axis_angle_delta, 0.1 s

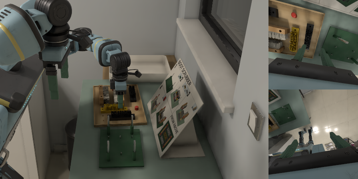R 352 -251 496, 0 0 -100, 0 -100 0, 110. L 478 279 118, 0 0 -100, 14 -99 0, 50. Base. Camera 580 -1086 960, -2 87 -49, 100 4 3

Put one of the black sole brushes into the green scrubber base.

right position: 0.0 0.0 0.0
left position: -0.6 2.0 -2.8; rotation: 0.01 0.00 1.00 0.9
base: 0.0 0.0 0.0
